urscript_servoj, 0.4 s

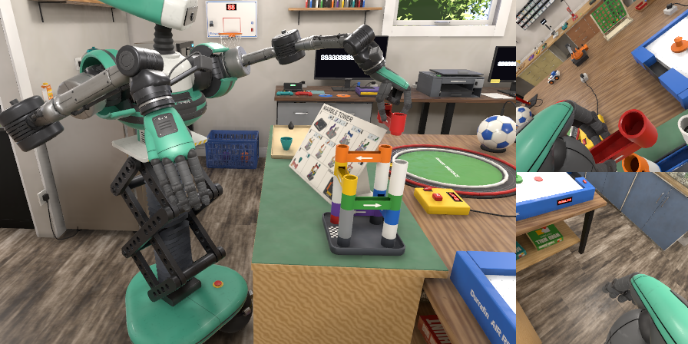R joints 78 63 -48 92 -110 91 -123, 562 -351 1072, -8 34 -94, 85 -47 -24, 96, tips 15 -12 123, 21 106 124, 4 106 125, -13 107 122, -28 104 102. L joints 116 22 -107 51 76 -79 67, 708 228 1100, 0 0 -100, -79 -61 0, 21, tips 15 -28 124, 24 -64 125, 6 -64 125, -10 -43 56, -22 -42 51. Torso joints 255. Base. Camera 1036 -744 1338, -59 71 -38, 77 63 0
servoj([1.3536, 1.0989, -0.8399, 1.6027, -1.9193, 1.5814, -2.1469]) # right
rq_move(0) # right
set_thumb([0.015, -0.012, 0.123]) # right
set_index([0.021, 0.106, 0.124]) # right
set_middle([0.004, 0.106, 0.125]) # right
set_ring([-0.013, 0.107, 0.122]) # right
set_little([-0.028, 0.104, 0.102]) # right
servoj([2.0267, 0.3794, -1.8686, 0.8909, 1.3292, -1.3718, 1.1738]) # left
rq_move(200) # left
set_thumb([0.015, -0.028, 0.124]) # left
set_index([0.024, -0.064, 0.125]) # left
set_middle([0.006, -0.064, 0.125]) # left
set_ring([-0.010, -0.043, 0.056]) # left
set_little([-0.022, -0.042, 0.051]) # left
set_torso([0.255])
set_base([0.000, 0.000, 0.0000])

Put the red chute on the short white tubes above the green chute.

servoj([1.3565, 1.1005, -0.8387, 1.6197, -1.9200, 1.5890, -2.1345]) # right
servoj([2.0330, 0.4004, -1.8688, 0.9170, 1.3281, -1.3721, 1.1803]) # left
rq_move(239) # left
set_thumb([0.018, -0.053, 0.115]) # left
set_index([0.022, -0.051, 0.121]) # left
set_middle([0.006, -0.052, 0.120]) # left
set_ring([-0.011, -0.043, 0.056]) # left
set_base([0.037, -0.052, -0.0015])
